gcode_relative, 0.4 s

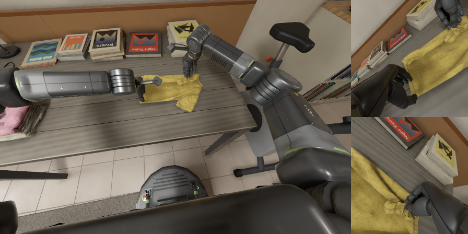R 653 -167 784, -24 0 -97, 97 0 -24, 0, tips 14 42 125, 21 53 126, 2 49 126, -13 47 122, -28 49 109. L 542 72 787, 1 0 -100, -100 0 -1, 37, tips 15 -21 124, 21 -73 126, 4 -73 125, -12 -74 122, -27 -76 109. Base. Head -9 52. Camera 163 -26 1243, 46 -8 -88, -15 -99 2

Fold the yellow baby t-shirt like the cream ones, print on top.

T1 G91 G1 X19.5 Y0.3 Z19.4 A-0.1 B-0.4 C0.0 S0.0
T2 G91 G1 X0.0 Y0.0 Z0.0 A0.0 B0.0 C0.0 S37.6
